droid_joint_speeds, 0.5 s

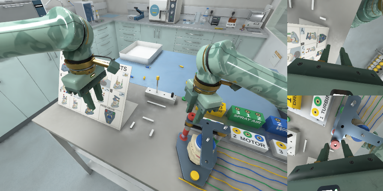R joints 79 41 -64 116 139 -139 -158, 416 -175 172, -1 0 -100, -97 -23 0, 39. L joints 111 40 -93 111 141 -113 -3, 425 157 230, 0 0 -100, -93 36 0, 32. Torso joints 370. Base. Head 0 42. Camera 139 0 514, 74 0 -67, 0 -100 0

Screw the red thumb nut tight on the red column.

[0.00, 0.00, 0.00, 0.00, 0.00, 0.00, -0.02, 0.79, 0.00, 0.00, 0.00, 0.00, 0.00, 0.00, 0.00, 0.71, 0.000, 0.000, 0.000, 0.000, 0.00, 0.00]
